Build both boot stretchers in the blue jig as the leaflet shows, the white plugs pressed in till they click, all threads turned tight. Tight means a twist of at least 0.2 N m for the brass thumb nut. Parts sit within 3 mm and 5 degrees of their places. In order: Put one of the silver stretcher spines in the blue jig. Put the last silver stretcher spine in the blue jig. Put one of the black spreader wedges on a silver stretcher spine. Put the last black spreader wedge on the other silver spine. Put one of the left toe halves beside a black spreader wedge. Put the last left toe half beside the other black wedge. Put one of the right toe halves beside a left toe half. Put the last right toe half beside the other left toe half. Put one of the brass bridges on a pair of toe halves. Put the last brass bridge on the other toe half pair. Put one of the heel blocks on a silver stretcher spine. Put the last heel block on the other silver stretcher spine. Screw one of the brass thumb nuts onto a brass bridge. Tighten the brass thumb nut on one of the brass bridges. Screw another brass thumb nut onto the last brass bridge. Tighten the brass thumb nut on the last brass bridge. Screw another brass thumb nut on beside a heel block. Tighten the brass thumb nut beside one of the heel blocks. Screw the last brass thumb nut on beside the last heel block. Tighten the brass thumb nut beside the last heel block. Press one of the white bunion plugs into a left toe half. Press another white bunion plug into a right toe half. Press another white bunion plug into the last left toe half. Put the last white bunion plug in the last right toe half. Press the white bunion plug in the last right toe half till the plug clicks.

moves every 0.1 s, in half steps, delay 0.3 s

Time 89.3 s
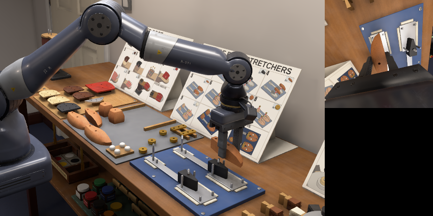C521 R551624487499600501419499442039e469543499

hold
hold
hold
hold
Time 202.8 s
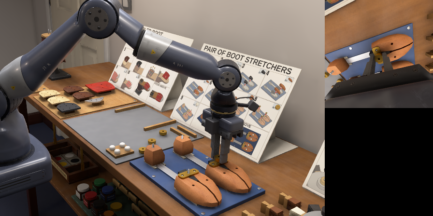C521 R540629494498600500526500403023e464535502

R498500500500612502500
R498500500500614500500
R498500502500614500500
R498500502500614500500
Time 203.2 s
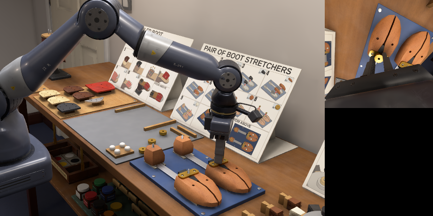C521 R540629494498600501454500411023e464535502

R498502502500614500500
R498502502500612500500
R498502502500612500500
R498502502500614500500
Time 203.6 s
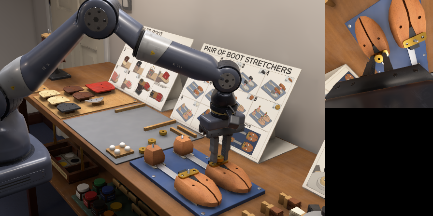C521 R540629494499600502403499476023e464535501

R498502500500614500500
R498502500500614500500
R498502500500614500500
R498502502500614500500
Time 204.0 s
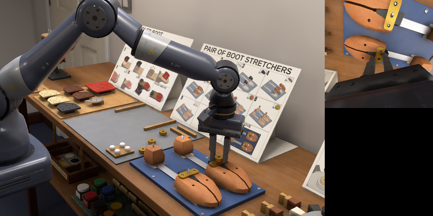C521 R540629494501600502423499564023e463534501

R498502502500588500500
R498502500500544500500
hold
hold
